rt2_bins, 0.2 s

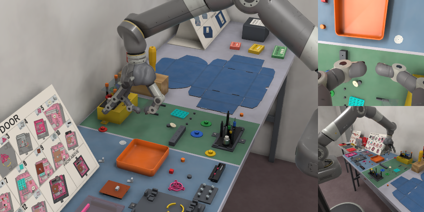R 686 70 114, -16 10 -98, 98 11 -15, 13, tips 0 -19 158, 30 122 159, 0 17 160, -30 124 157. Base. Camera -36 1360 1002, 39 -77 -50, -89 -46 1

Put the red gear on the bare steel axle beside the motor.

0 148 136 132 129 132 136 233 128 128 128 128 128 127 128 128 128 128 128 128 128 128 128
